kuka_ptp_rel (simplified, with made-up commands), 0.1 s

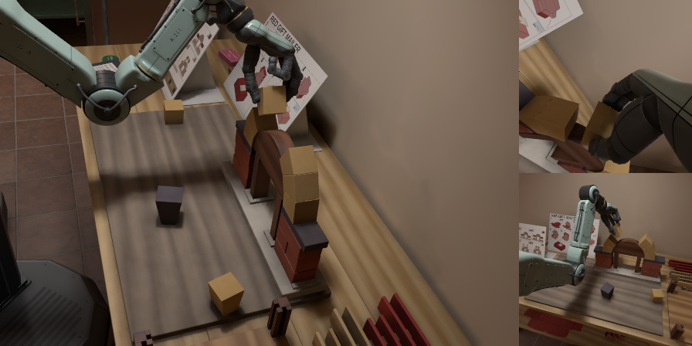R joints -41 38 107 -22 -102 -26, 619 349 334, 34 -36 -87, 72 69 -1, 48, tips 20 21 148, 31 89 150, 9 89 150, -13 51 68. Torso joints 672. Base. Camera 941 -586 926, -25 73 -64, 90 41 12

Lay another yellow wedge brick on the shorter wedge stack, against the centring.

PTP_REL {A1 0.05, A2 -0.89, A3 -0.05, A4 0.10, A5 0.89, A6 0.33}
GRIP(33.6)
